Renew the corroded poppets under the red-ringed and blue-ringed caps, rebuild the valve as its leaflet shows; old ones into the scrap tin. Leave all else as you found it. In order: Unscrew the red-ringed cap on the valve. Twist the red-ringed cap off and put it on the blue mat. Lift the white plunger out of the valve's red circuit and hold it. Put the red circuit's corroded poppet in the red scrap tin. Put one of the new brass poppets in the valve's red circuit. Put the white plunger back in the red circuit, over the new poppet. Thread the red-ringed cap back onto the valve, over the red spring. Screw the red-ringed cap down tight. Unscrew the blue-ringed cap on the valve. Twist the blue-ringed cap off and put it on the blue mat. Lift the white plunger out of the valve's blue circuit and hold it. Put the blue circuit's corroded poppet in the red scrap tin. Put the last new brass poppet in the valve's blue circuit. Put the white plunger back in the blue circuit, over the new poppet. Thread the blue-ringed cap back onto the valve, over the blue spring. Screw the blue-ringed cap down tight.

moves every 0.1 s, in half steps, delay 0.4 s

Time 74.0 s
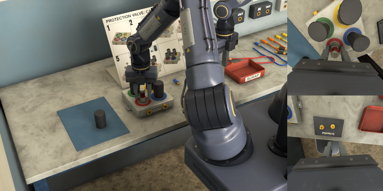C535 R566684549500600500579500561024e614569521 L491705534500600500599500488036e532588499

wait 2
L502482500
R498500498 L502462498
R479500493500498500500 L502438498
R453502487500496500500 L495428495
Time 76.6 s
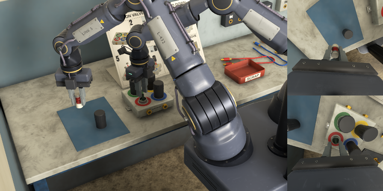C535 R491702533500600500559500581024e558606519 L437687504500600500599500488023e500585484

R502498500
hold
hold
hold
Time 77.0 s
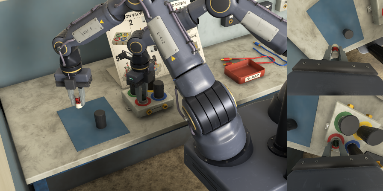C535 R491704533500600500559500581024e558607519 L437687504500600500599500488023e500585484

hold
hold
hold
R501474496500502502500
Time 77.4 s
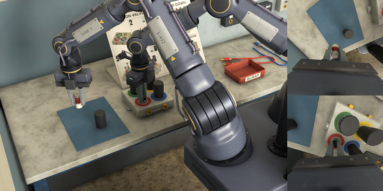C535 R491705534500600500559500581007e558607519 L437687504500600500599500488023e500585484

R502450498500504502500
R510424500500508500500
R524416508500512500500
R550430524500514500500
R575458537500514500500
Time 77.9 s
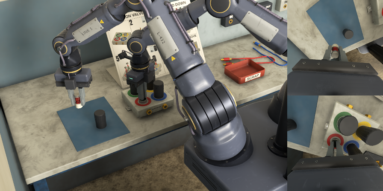C535 R491703534500600501559499581007e558606519 L437687504500600500599500488023e500585484

R592482546498512500500
R599492551500512500500
R604498554500512498500
R604498552500514498500
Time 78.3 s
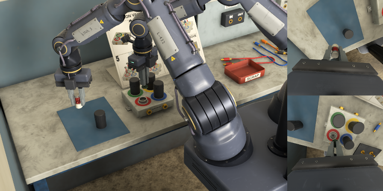C535 R496688536499600501565500576007e565595518 L437687504500600500599500488023e500585484

R603498550500514500500
R603498550500512500500
R604498552500512500500
R604498552500512500500
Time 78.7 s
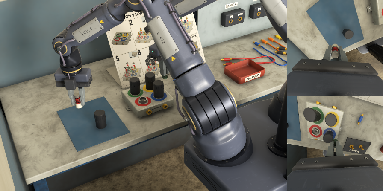C535 R516686547499600500572500570007e579585524 L437687504500600500599500488023e500585484

R604498552500512500500
R604498552500512498500
R604498552500514498500
R604500552500514500500
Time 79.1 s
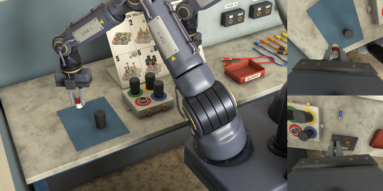C535 R539686559499600500579500562007e596578529 L437687504500600500599500488023e500585484

R604500552500512500500
R604498552500512500500
R604498552502512500500
R601500551502512500500
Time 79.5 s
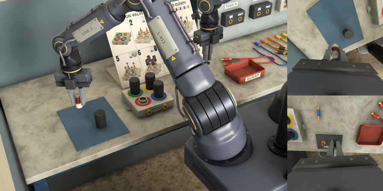C535 R558686569500600500583500555007e605576531 L437687504500600500599500488023e500585484

R603506550500514500500 L502498498
R595516548500514500500
R577540540500514500500
R555562528500514498500
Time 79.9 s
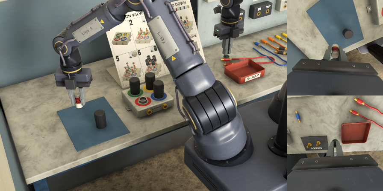C535 R579686580499600500588501547007e617575534 L438687504500600500599500488023e500585484

R533564515502512498500
R513548506502506500500
R504524499
hold
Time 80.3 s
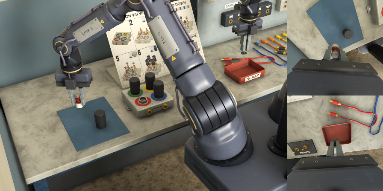C535 R598690590499600500592501538007e624578538 L438687504500600500599500488023e500585484

R500498498500502500500
hold
hold
hold
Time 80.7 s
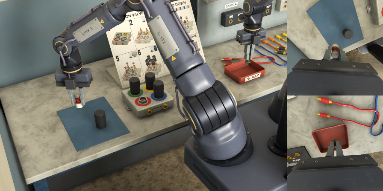C535 R603701593500600500594500533007e623583544 L438687504500600500599500488023e500585484

R506514499
R508532499
R506548499
R502554500
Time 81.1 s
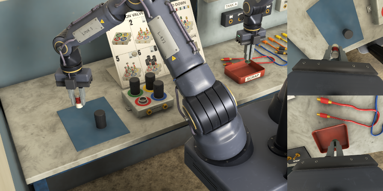C535 R603701593500600500595500532007e622583544 L438687504500600500599500488023e500585484

R502548500
R502534498500500502517
R502514498
R502504498
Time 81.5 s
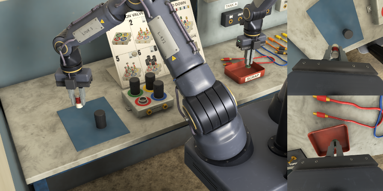C535 R604710593500600500595500532007e621588549 L438687504500600500599500488023e500585484

hold
hold
hold
R502476498500496500500
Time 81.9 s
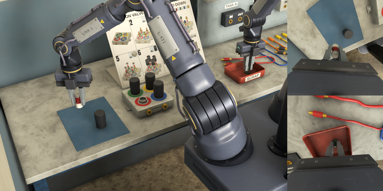C535 R604714593499600500595501532024e621591551 L438687504500600500599500488023e500585484

R500452498500494500500
R493430493502490500500
R481426481500488500500
R458440464500486500500
R439466447500486498500
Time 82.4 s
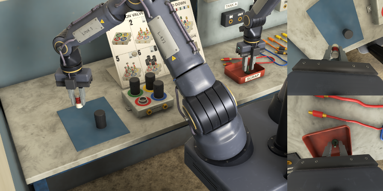C535 R604713593499600500594501533024e621590550 L438687504500600500599500488023e500585484

R422486433500486498500
R416494428500486500500
R415498426500488502500
R415498426500488500500
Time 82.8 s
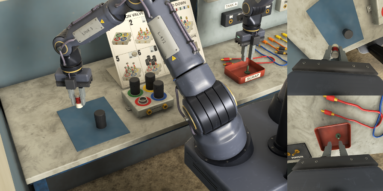C535 R598699588499600501591500542024e621580540 L438687504500600500599500488023e500585484

R415500426500486500500
R413500427498486500500
R422502433498486500500
R432508440500488500500
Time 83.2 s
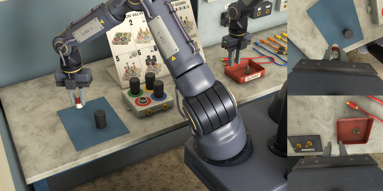C535 R582697575500600501587500550024e614578536 L438687504500600500599500488023e500585484

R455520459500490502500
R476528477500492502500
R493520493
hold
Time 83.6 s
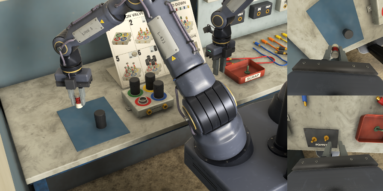C535 R563698559500600500581500559024e601577531 L437687504500600500599500488023e500585484

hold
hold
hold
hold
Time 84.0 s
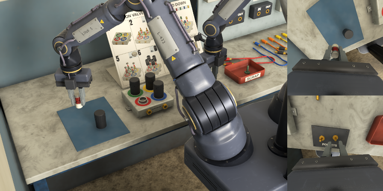C535 R558702555500600501578500562024e597579531 L437687504500600500599500488023e500585484

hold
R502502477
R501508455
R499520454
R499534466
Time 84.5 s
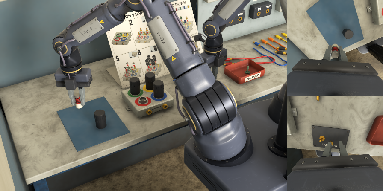C535 R558702555500600500578500562024e597579531 L437687504500600500599500488023e500585484

R501544482
R501544494
R502528500
hold
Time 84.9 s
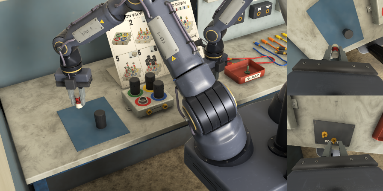C535 R558707546500600501578500562024e593580529 L437687504500600500599500488023e500585484

hold
R502498498500500500476
hold
hold
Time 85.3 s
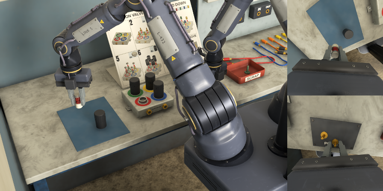C535 R558713546500600500578500562024e589583531 L437687504500600500599500488023e500585484

hold
hold
hold
hold
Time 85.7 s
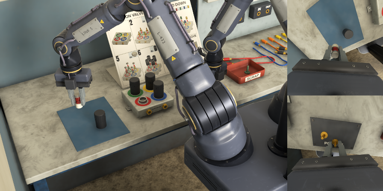C535 R558713546500600500578500562008e588583530 L437687504500600500599500488023e500585484

hold
R502476500500498500500
R502450500500496500500
R502418500500494500500
R498402498500492500500
R481402495498492500500
R458420491498492498500
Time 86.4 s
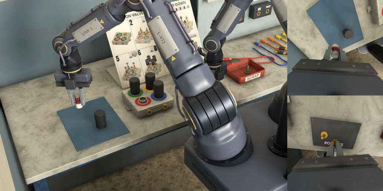C535 R557710546500600500578500563007e592580529 L437687504500600500599500488023e500585484

R427446487500492498500
R404474483500490500500
R391490479500490500500
R391496479500492502500
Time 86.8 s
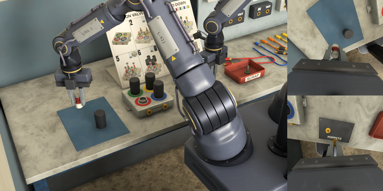C535 R555691545499600500574501567007e602573523 L438687504500600500599500488023e500585484

R387498478500492502500
R389500479500492502500
R387500480500492502500
R389500479500492502500
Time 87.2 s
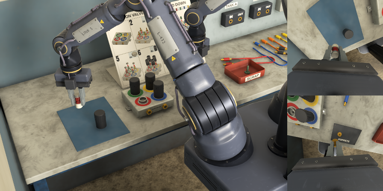C535 R535685542501600500569500572007e589577521 L437687504500600500599500488023e500585484

R394506481500492500500
R406516483500492502500
R433538486500492502500
R463556494500492502500
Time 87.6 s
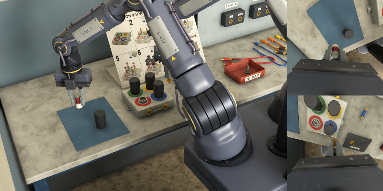C535 R514685538500600500566500575007e578584520 L437687504500600500599500488023e500585484

R484560499500494502500
R496548501
R502526500
hold
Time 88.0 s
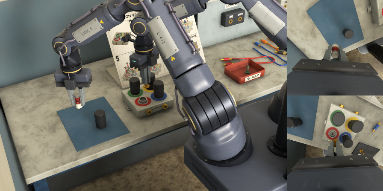C535 R493691534501600499561500579007e561600518 L437687504500600500599500488023e500585484

hold
hold
hold
hold
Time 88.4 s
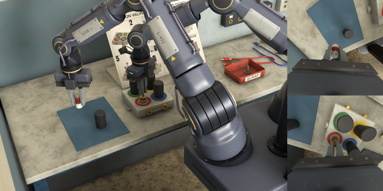C535 R492700534500600499559500581007e559604518 L437687504500600500599500488023e500585484

hold
hold
hold
R504498499
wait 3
R502500500
R502504500500498500500
R502508498
R502510498
R502510498
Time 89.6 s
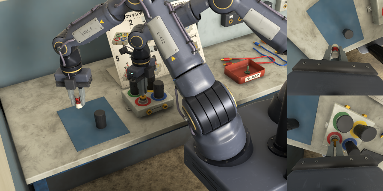C535 R492700534500600500559500580007e560604519 L437687504500600500599500488023e500585484

R502510500
R504510499
R504510499
R504508499
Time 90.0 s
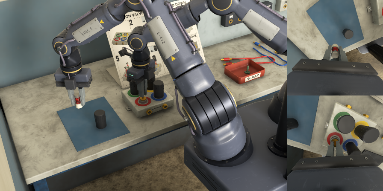C535 R492702534500600500559500581007e559605519 L437687504500600500599500488023e500585484

hold
hold
R504500499500500500517
hold
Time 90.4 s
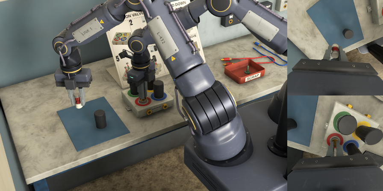C535 R492704534500600500559500581007e558606519 L437687504500600500599500488023e500585484

hold
hold
hold
hold
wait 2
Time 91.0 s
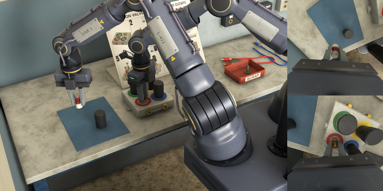C535 R492705534500600500559500581024e558606519 L437687504500600500599500488023e500585484

R502476500500502500500
R504452499500504500500 L506496501
R514432502502508500500 L519496507
R533430505500510500500 L535498517
R561446513500510500500 L555498528
R588466518500510500500 L575498539
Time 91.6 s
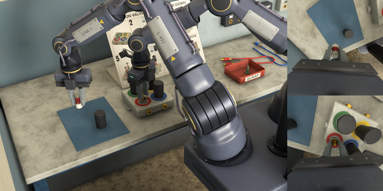C535 R492701534500600500559500580024e559606519 L437687504500600500599500488023e500585484

R606482519500510500500 L588496547
R611486521500510500500 L595498550
R613490522500510500500 L599498551e564490518
R613490522500510498500 L600498553e566494518
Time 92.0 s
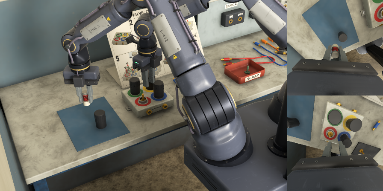C535 R503689537500600500565500576024e569591519 L448687510500600500599500488023e507582485

R613490520500510498500 L597498551e563496516
R611490523500510500500 L595500550e561498513
R613488520500510500500 L590500546e557500513
R613490520500510498500 L582504542e549504512
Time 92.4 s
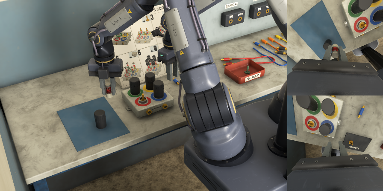C535 R526687541500600500571500571024e585580521 L468687521500600500599500488023e520580488

R607490521500510498500 L560516531e533512517
R598490519500508500500 L540530520
R579492516500506500500 L522536511
R554494510500504498500 L509530503
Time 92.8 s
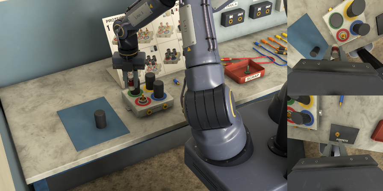C535 R546685545499600500575500566024e597574522 L484687530500600500599500488023e530579490

R527498504 L500520498
hold
hold
hold
